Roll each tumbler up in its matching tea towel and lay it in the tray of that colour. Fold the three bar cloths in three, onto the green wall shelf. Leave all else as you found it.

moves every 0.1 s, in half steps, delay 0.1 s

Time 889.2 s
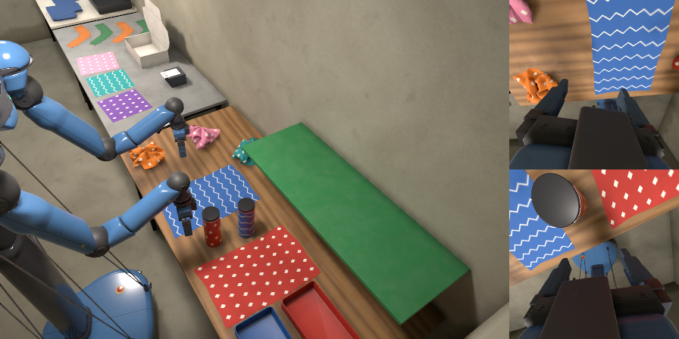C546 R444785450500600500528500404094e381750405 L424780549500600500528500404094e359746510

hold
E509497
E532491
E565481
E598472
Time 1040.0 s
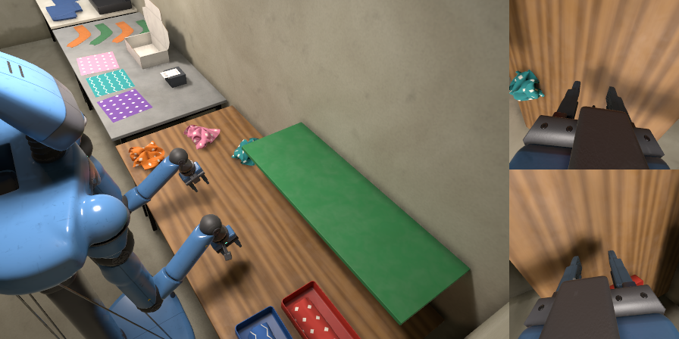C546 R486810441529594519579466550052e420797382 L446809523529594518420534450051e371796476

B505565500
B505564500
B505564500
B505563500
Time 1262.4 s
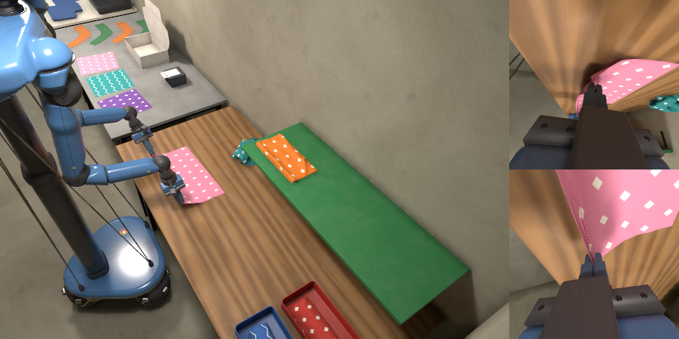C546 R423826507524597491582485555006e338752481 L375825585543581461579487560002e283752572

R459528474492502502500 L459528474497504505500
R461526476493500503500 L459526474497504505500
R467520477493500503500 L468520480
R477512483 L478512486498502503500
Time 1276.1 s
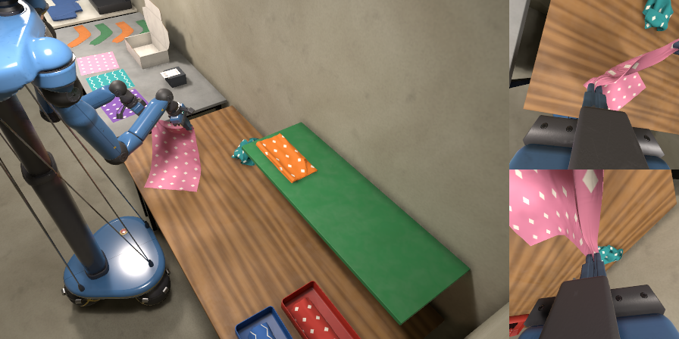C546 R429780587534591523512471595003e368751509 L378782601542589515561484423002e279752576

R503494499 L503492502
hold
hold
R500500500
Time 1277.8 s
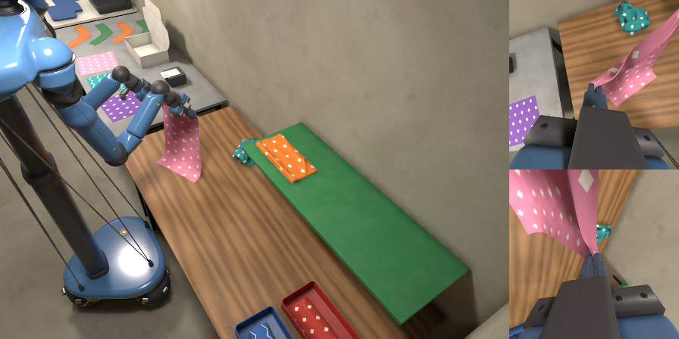C546 R437758583548582532534449579003e369751507 L391758610550581532516527405002e295754579

R511460490511512497500 L524458515522526502500
R510458492511512497500 L524456515524524503500
R508460491512512496500 L524454515524524503500
R508460491514512497500 L524454515524524503500
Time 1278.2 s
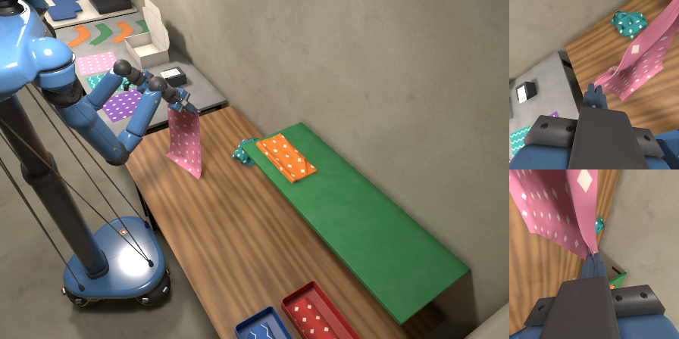C546 R439750581553577534540441571003e369751508 L396749614555576535498543410002e302754581

R508458491514512497500 L524456515524524503500
R508458491514512497500 L522454514523522505500
R507458493513510499500 L522452514525522506500
R507458493514510500500 L523452512526522504500
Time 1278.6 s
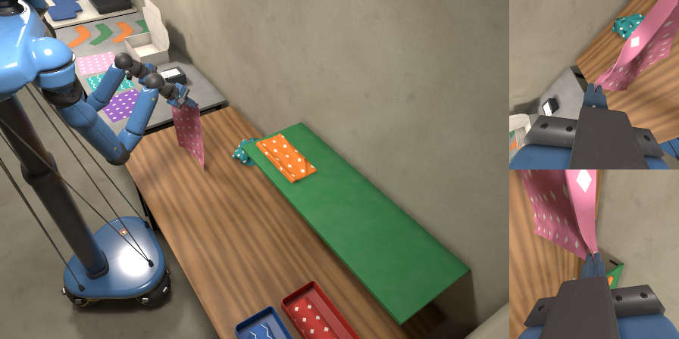C546 R441741579558572537544433560003e370750508 L402738617559571538481558421002e310753582

R508458491515510498500 L523452512526522504500
R508458491514510497500 L523450512526520504500
R507456493514510497500 L523448512526520504500
R505456492515510498500 L522450509526522504500
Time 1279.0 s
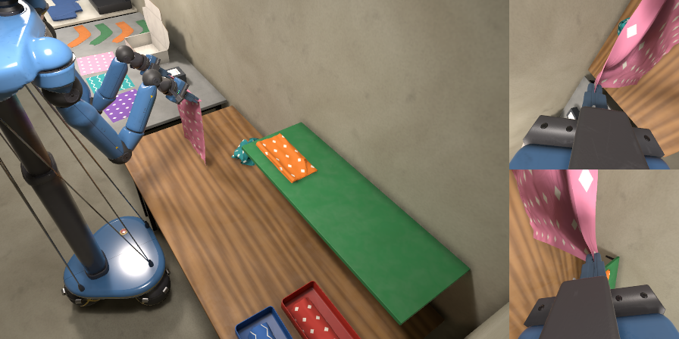C546 R442731577562567541547427549003e372750510 L407728620563566542467571438002e319751584

R505456492515510498500 L522448509527522505500
R507458493514512497500 L524446510527522505500
R507458493514510497500 L524450510525520506500
R505466496511508497500 L518460509519516503500
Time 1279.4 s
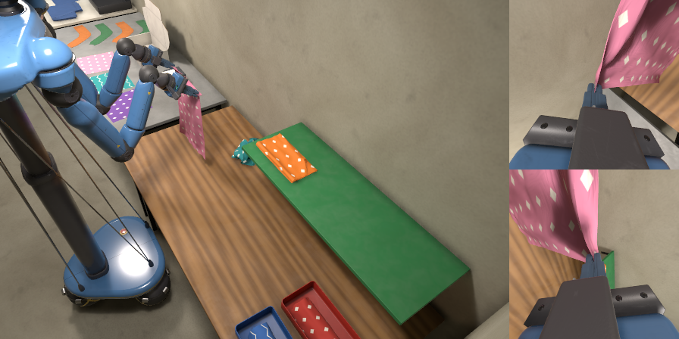C546 R444722575567561542549421537003e374749512 L412716622567560544455580460002e328748586

R502476497507506500500 L511472505513510501500
R499488497 L504484500506506501500
hold
hold
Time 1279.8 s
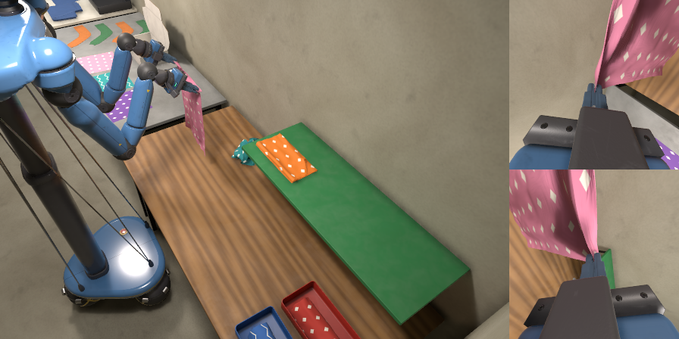C546 R444717574568559543550419531003e375748513 L414711623569557543451582470002e334746588

L500500500
hold
hold
hold
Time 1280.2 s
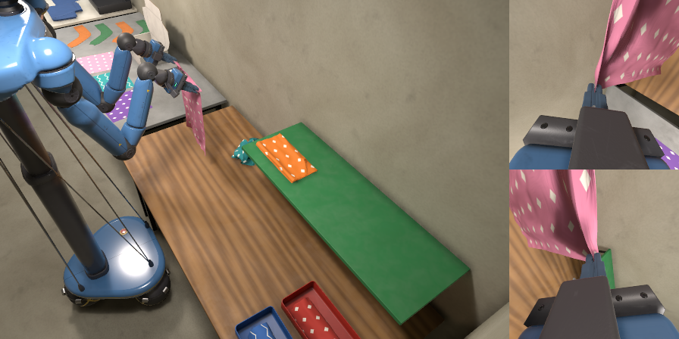C546 R444717574568559543550419531003e375748513 L414711623569557543451582470002e334746588

hold
R500498500
hold
hold
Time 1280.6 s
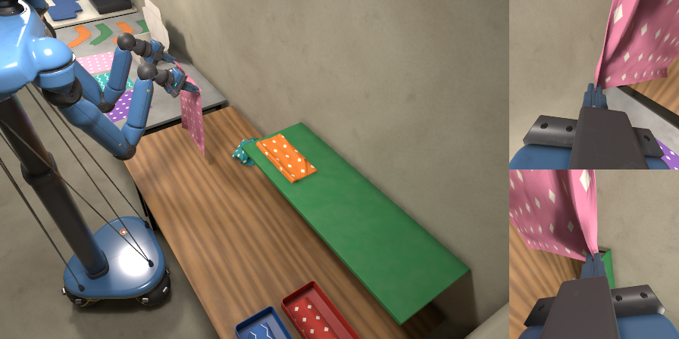C546 R444717574568559543550419531003e375748513 L414711623569557543451582470002e334746588

hold
hold
hold
hold
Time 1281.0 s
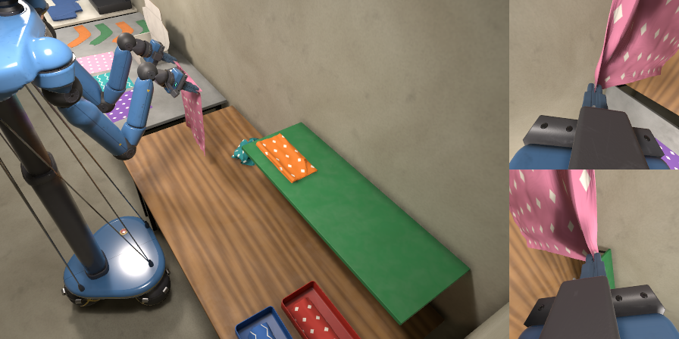C546 R444717574568559543550419531003e375748513 L414711623569557543451582470002e334746588

hold
hold
hold
hold
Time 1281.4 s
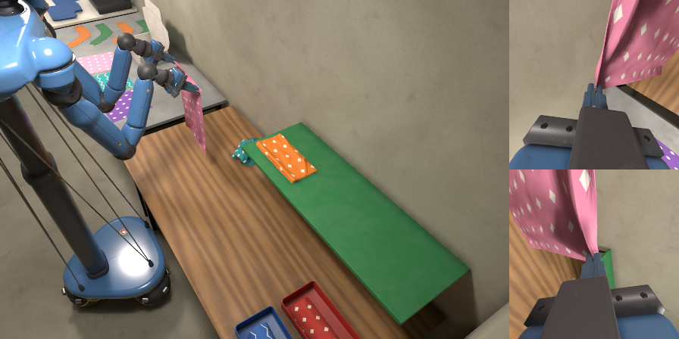C546 R444717574568559543550419531003e375748513 L414711623569557543451582470002e334746588

hold
hold
hold
hold
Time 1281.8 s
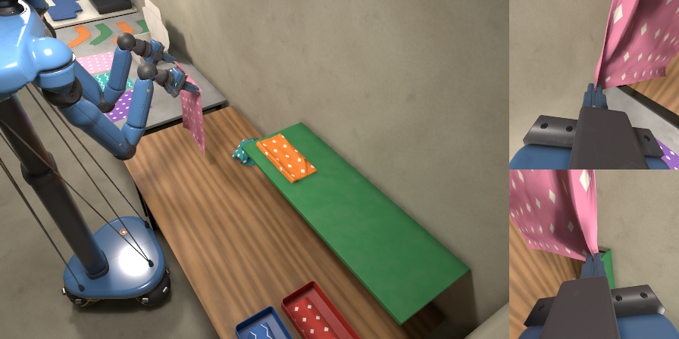C546 R444717574568559543550419531003e375748513 L414711623569557543451582470002e334746588

hold
hold
hold
hold
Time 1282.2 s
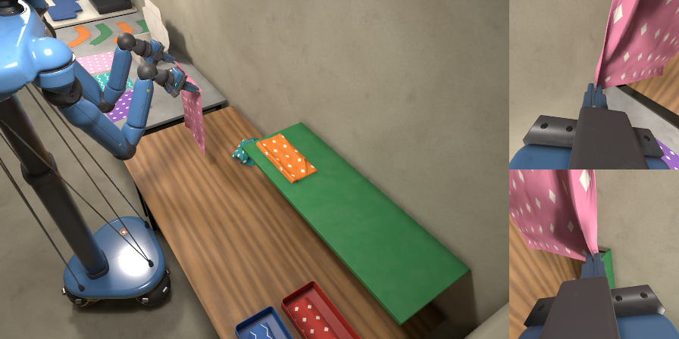C546 R444717574568559543550419531003e375748513 L414711623569557543451582470002e334746588

hold
hold
hold
hold
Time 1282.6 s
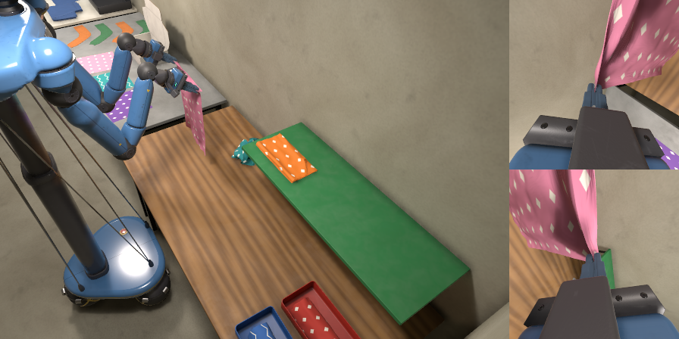C546 R444717574568559543550419531003e375748513 L414711623569557543451582470002e334746588

hold
hold
hold
hold
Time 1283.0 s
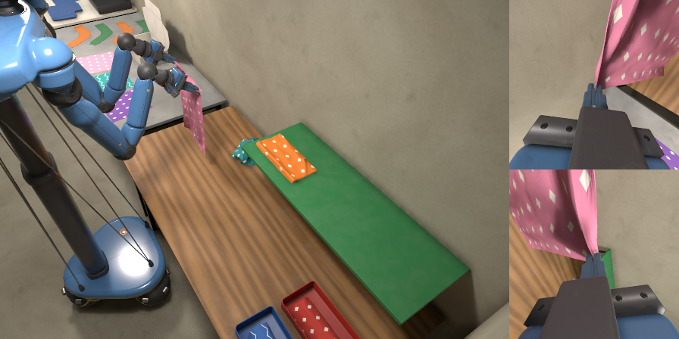C546 R444717574568559543550419531003e375748513 L414711623569557543451582470002e334746588

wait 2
B500498500
B500494500
B500489500
B500484500
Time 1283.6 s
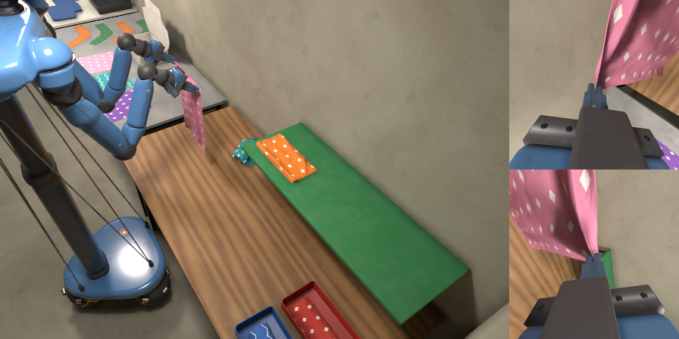C546 R445717574568559543550419532003e376748513 L415711622569557543451582470002e334746587

B500479500
B500475500
B500471500
B500467500
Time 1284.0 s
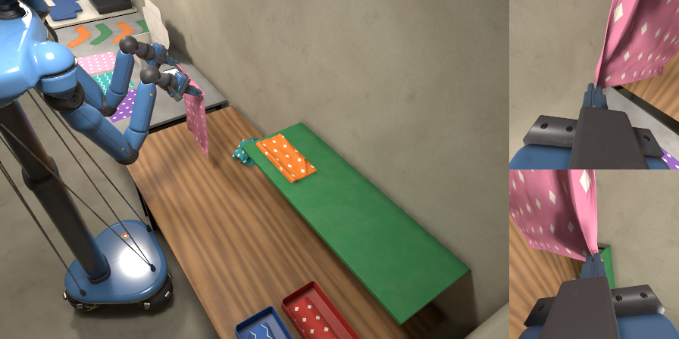C546 R449717566568559543550419532003e381748505 L419711615569557543451582470002e339746580

B500464500
B500460500
B500457500
B500453500
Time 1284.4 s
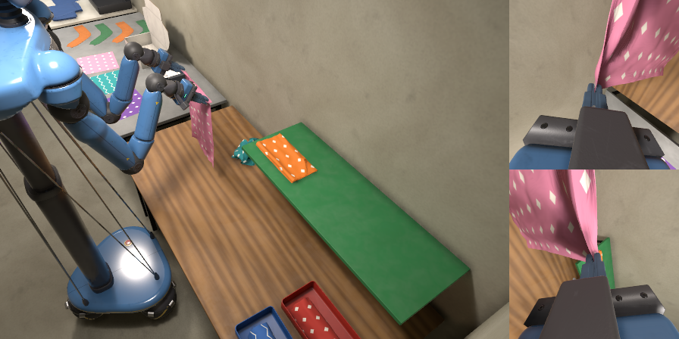C546 R458717553568559543550419532003e389748492 L428711602569557543451582470002e347746566

B500451500
B500448500
B500446501
B500443501
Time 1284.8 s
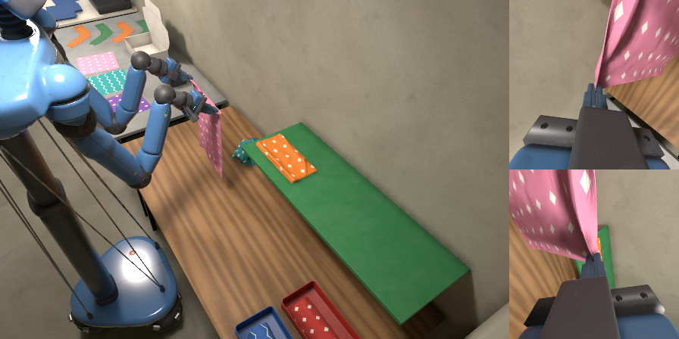C546 R469717534568559543550419532003e400748473 L439711583569557543451582470002e359746548

B500441500
B500440500
B500440500
B500438500
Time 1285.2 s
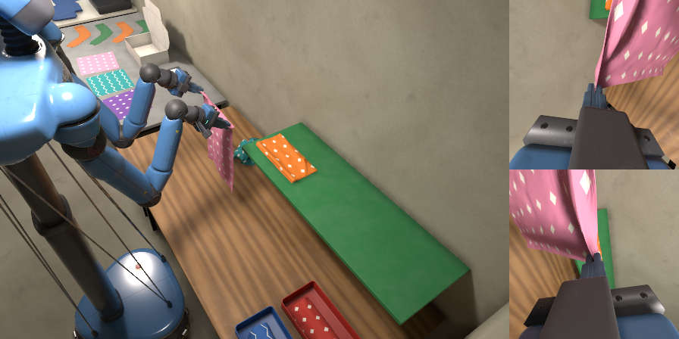C546 R483717513568559543550419532003e414748452 L453711561569557543451582470002e372746526

B500437500
B500437500
B500438500
B500438500
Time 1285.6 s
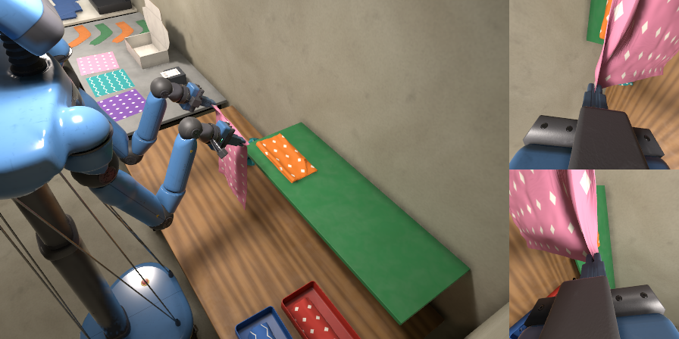C546 R498717489568559543550419532003e429748428 L467711537569557543451582470002e387746503

B500439500
B500440500
B500442500
B500443500
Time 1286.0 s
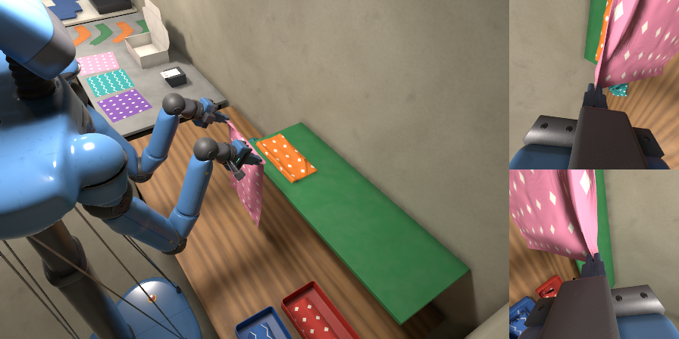C546 R512717466568559543550419532003e443748405 L482711514569557544451582470002e401746480

B500445501
B500447501
B500450500
B500453500
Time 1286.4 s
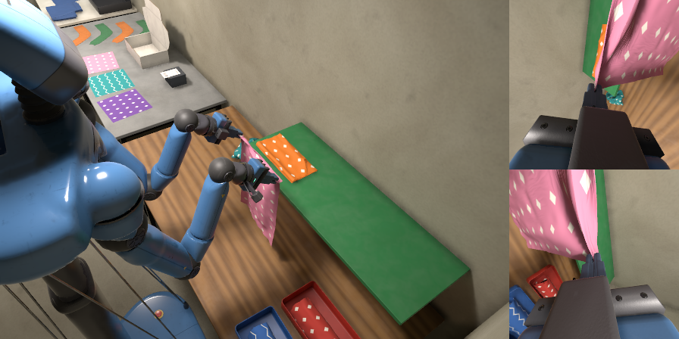C546 R525717445568559543550419532003e456748384 L495711494569557544451582470002e414746459

B500456500
B500459500
B500463500
B500467500
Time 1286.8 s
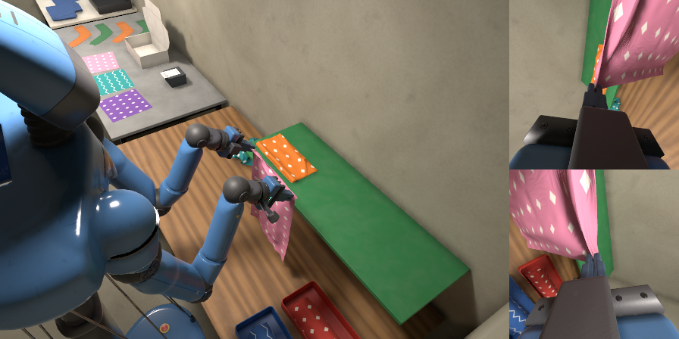C546 R536717428568559543550419532003e467748367 L505711477569557544451582470002e425746442

B500471500
B500475500
B500479500
B500483500
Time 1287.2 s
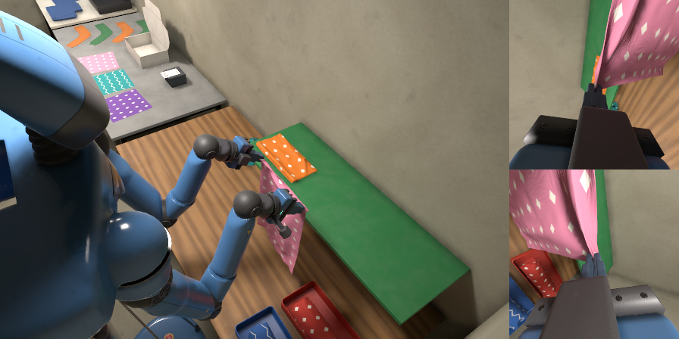C546 R543717417568559543550419532003e474748356 L513711465569557544451582470002e432746431

B500487500
B500492500
B500496500
hold
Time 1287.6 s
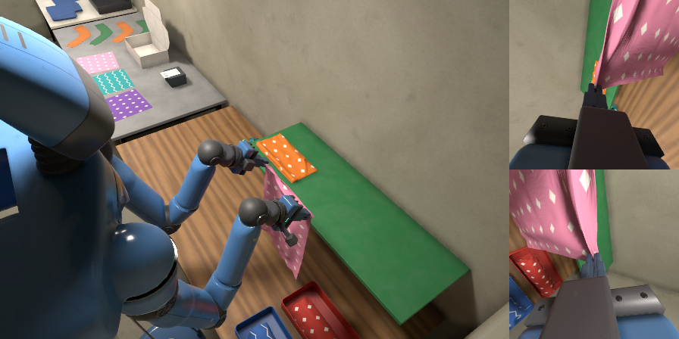C546 R546717412568559543550419532003e477748351 L516711460569557544451582470002e435746426

hold
hold
hold
hold
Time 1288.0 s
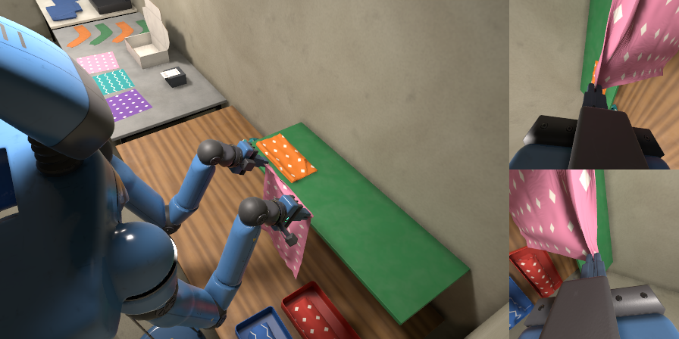C546 R546717412568559543550419532003e477748351 L515711461569557544451582470002e435746425

hold
hold
hold
hold
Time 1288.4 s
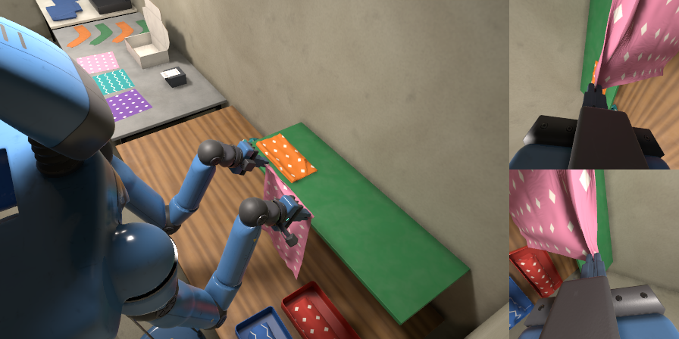C546 R546717412568559543550419532003e477748351 L516711460569557544451582470002e435746425

R503478499502500497500 L501478498502500497500
R508452495505500492500 L508452495504500493500
R515430495507500488500 L515430495506500490500
R523416498509500486500 L521416497509500486500
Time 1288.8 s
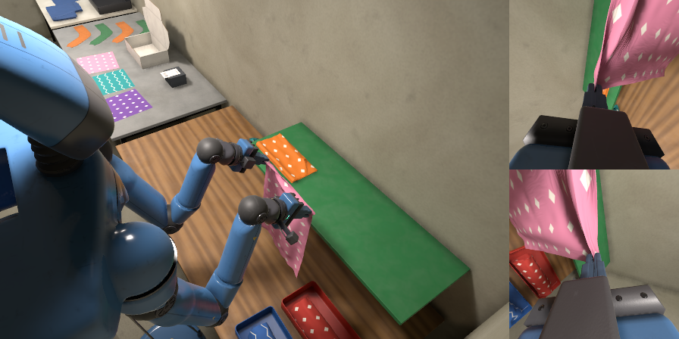C546 R547712412570556544547417530003e479747353 L516706460571555544453583471002e439745426

R529410502510502485500 L528410501510500485500
R532410509511502483500 L531408508510500485500
R532414513511500483500 L530412512510500485500
R533416516510500485500 L531416515510500485500
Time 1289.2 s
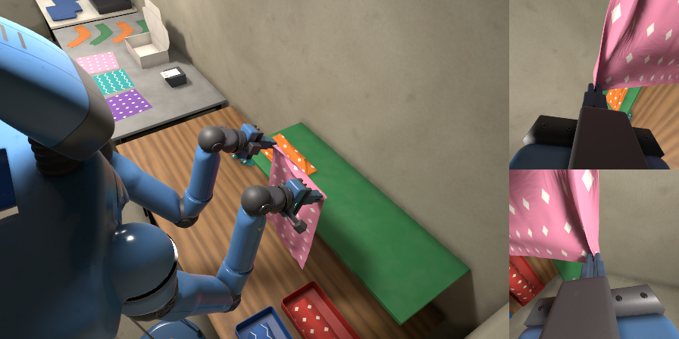C546 R553693412576545547538411524003e488741361 L522687460576544548462590476002e452736427

R533422519507500488500 L533420519507500488500
R534428521505500492500 L534428521505500492500
R539434525504500493500 L539434525505500492500
R546440529504500493500 L546440529504500493500
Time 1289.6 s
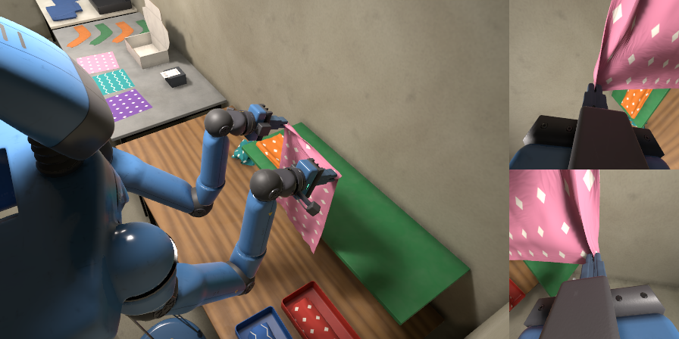C546 R560676416579535550530406519003e497732369 L529670464579535550470594481002e463726431

R552454533504500493500 L552452533504500493500
R557466536503500495500 L556466538
R563480540 L560480540
R564490541499500502500 L563490540500502500500
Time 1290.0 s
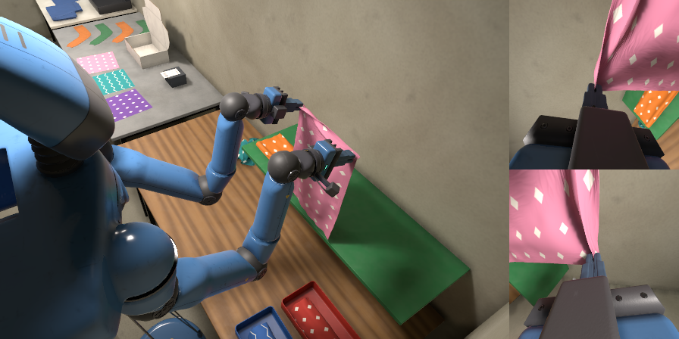C546 R572666424581531550526405516003e505723374 L541659472580531551474595484002e470717435

R564496541498500503500 L564496541499502502500
R564496541498500503500 L566496542498500503500
R564498541 L566498542498500503500
R564500541499500502500 L564498541498500503500
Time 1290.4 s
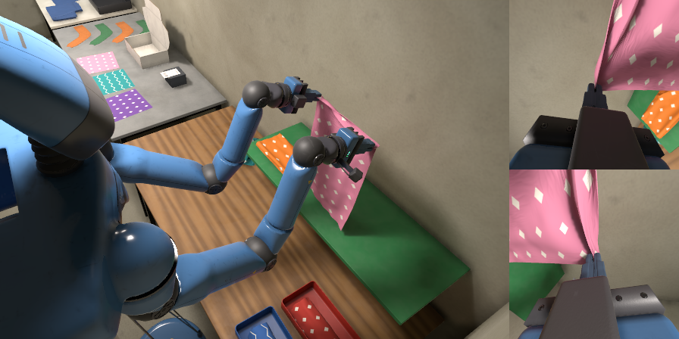C546 R586664433580533550528406518003e511714377 L555657481580533550472594483002e474709440

R563500540498500503500 L563500540
R559500537498500503500 L559500537499500502500
R551502532 L551502532499500502500
R544502528 L544502528
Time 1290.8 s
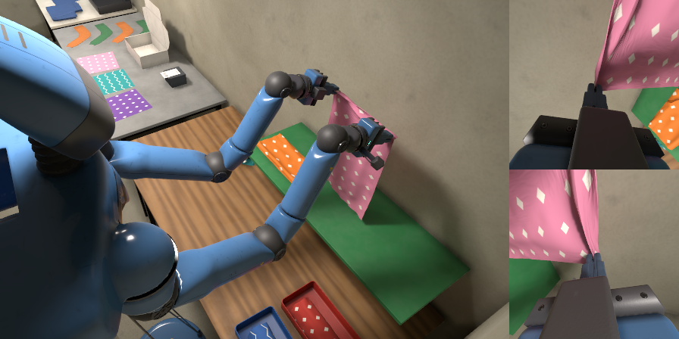C546 R601664442579536549530407519003e517705379 L570657490579536550470593481002e478700444

R539504525502500501500 L541504526500500500500
R539504525 L539506525
R539508525500500500500 L540508523
R539510525 L539508525500500500500
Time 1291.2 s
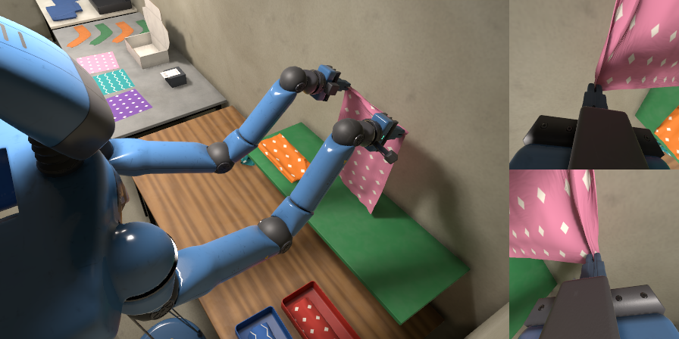C546 R610665448579536549531407519003e520698380 L579658496579537550469593481002e480693447

R538514526499500502500 L539514525
R533516523 L536516522499500502500
R519510512 L519510515
R505502503
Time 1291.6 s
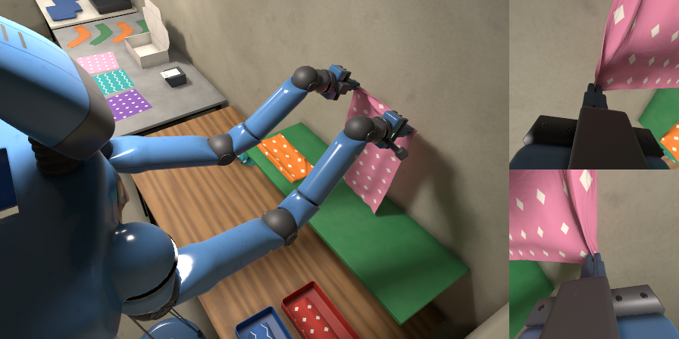C546 R619668453579537549532407520003e522691382 L588661501578537549468593480002e482686449

hold
hold
hold
hold
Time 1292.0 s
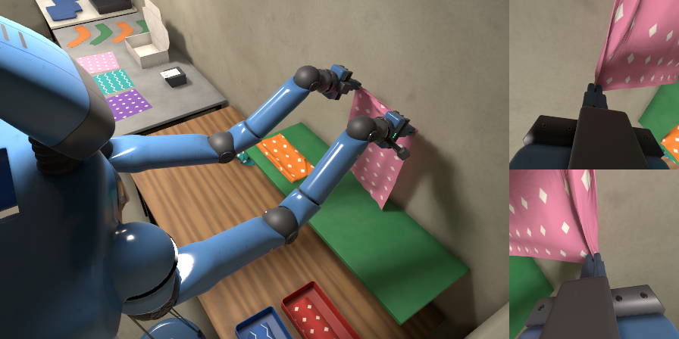C546 R620668454579537549532407519003e523691382 L589662502578538549468593480002e482685449

hold
R503512502499500502500 L503512502499500502500
R503524502498500503500 L505524503
R502528501498500503500 L503528502498500503500
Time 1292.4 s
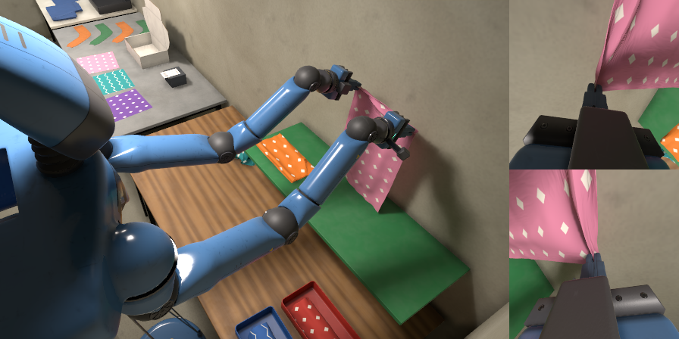C546 R620669454579538549532407520003e523691382 L589663502578538549468592480002e482685449

R498526499498500503500 L498528499
R489526491497500505500 L486526491497500505500
R475524484497500505500 L475526484497500505500
R466520479497500505500 L467520477497500505500
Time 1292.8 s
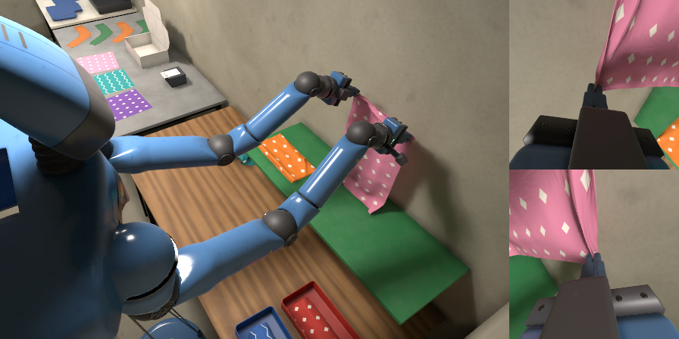C546 R619676454577541548535409522003e522693381 L588669502577541548465591478002e481689449

R463516476 L463516476497500505500
R463516476498500503500 L463516476498500503500
R463520476497500505500 L463520476497500505500
R464524478496500507500 L464524478497500505500
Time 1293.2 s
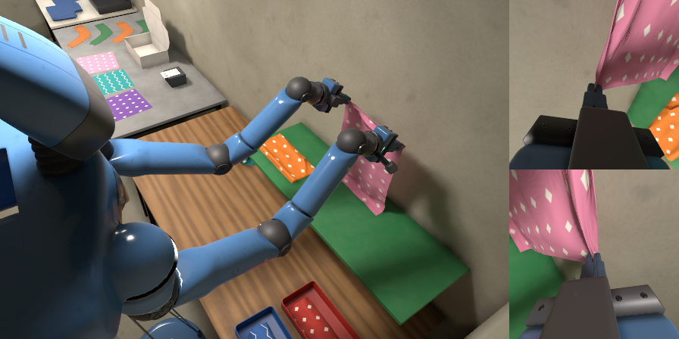C546 R612680449576545547538411523003e519702379 L581673497576545548462589476002e478697447

R464528478496500507500 L464526478498500506500
R464528478497500505500 L464528478497500508500
R464528478497500505500 L464528478496500507500
R463526476497500505500 L463528476497500505500
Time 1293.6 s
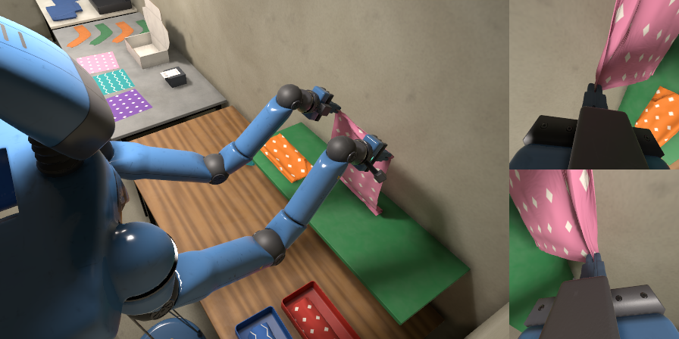C546 R604686444574549546542413526003e515710377 L573679492574549547458587474002e475705444

R463526476497500505500 L463526476497500505500
R463526476497500505500 L463524476497500505500
R463524476 L463524476
R463524476499500502500 L463524476499500502500
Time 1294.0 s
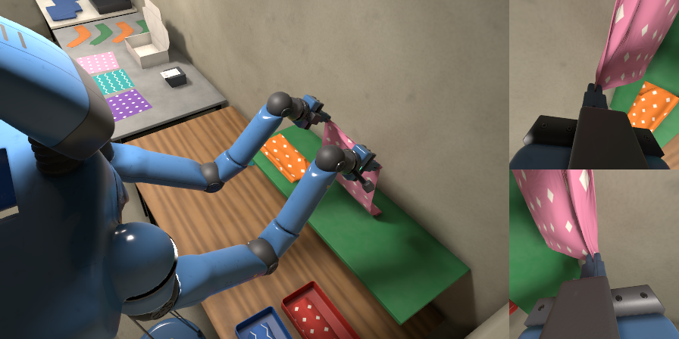C546 R596692439572553545545415528003e511717374 L565685487572553545455585472002e471713442

R463524476498500503500 L463524476498500503500
R463522476 L463524476
R463522476 L463524476498500503500
R463522476499500502500 L463522476
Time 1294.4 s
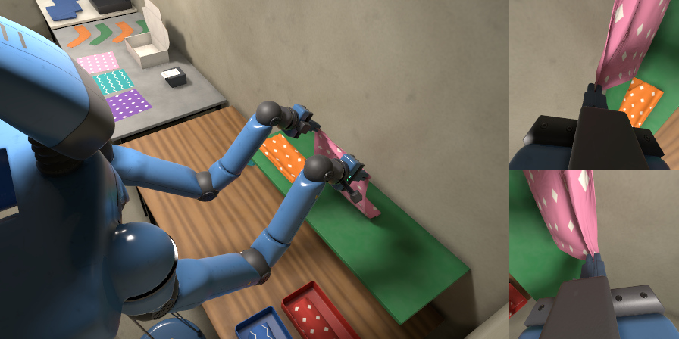C546 R587697433571554545546416529003e506724371 L557691481571554545454584471002e466720439

R463522476498500503500 L463520476499500502500
R463520479 L464520478
R467518481499500502500 L468520480498500503500
R470518481 L470518481
